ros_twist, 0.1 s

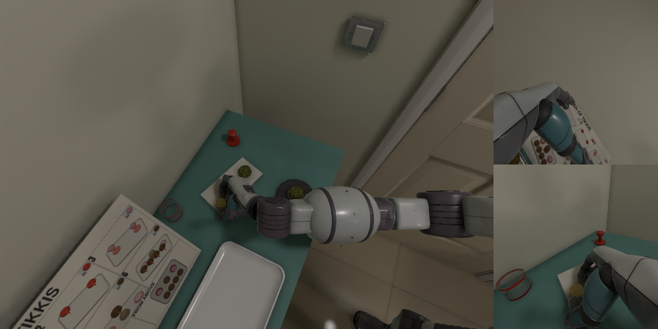R 821 -107 13, 52 30 -80, 50 -87 0, 26, tips 24 26 134, 25 90 136, 8 55 92. L 641 442 251, 60 -79 11, -78 -61 -14, 119, tips 21 13 152, 30 -130 154, 6 -130 154. Base. Camera 578 120 767, 26 -44 -86, -89 -45 -4

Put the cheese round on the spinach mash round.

right_twist: {linear: {x: 0.003, y: -0.003, z: -0.030}, angular: {x: 0.00, y: 0.00, z: 0.00}}
right_gripper: {position: 0.019}
right_thumb: {thumb_x: 0.009, thumb_y: 0.018, thumb_z: -0.002}
right_index: {index_x: 0.002, index_y: -0.033, index_z: -0.003}
right_middle: {middle_x: 0.000, middle_y: 0.002, middle_z: -0.038}
left_twist: {linear: {x: 0.000, y: 0.000, z: 0.000}, angular: {x: 0.00, y: 0.00, z: 0.00}}
left_gripper: {position: 0.119}
left_thumb: {thumb_x: 0.000, thumb_y: 0.000, thumb_z: 0.000}
left_index: {index_x: 0.000, index_y: 0.000, index_z: 0.000}
left_middle: {middle_x: 0.000, middle_y: 0.000, middle_z: 0.000}
cmd_vel: {linear: {x: 0.000, y: 0.000}, angular: {z: 0.00}}
